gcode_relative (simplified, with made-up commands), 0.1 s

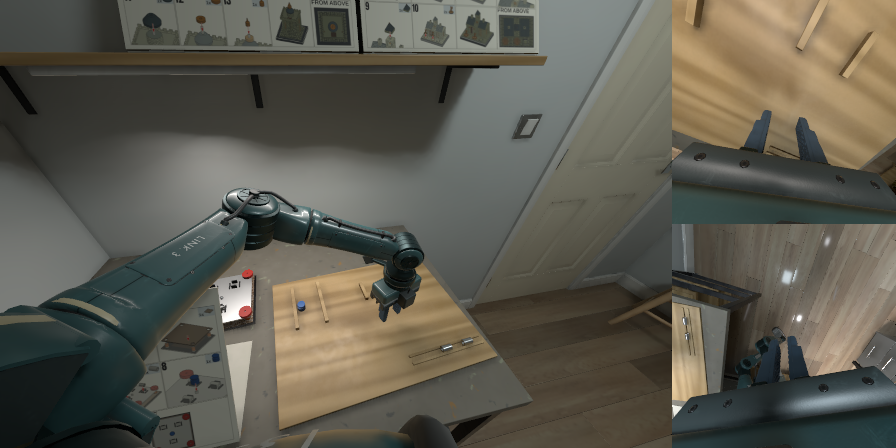R 286 -467 281, 0 -1 -100, -50 -87 1, 12. L 477 11 67, -1 0 -100, 76 -65 -1, 36. Base. Camera 112 29 582, 77 27 -58, 33 -94 0

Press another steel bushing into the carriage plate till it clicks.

M100 (base) -0.1 -0.4 -0.5
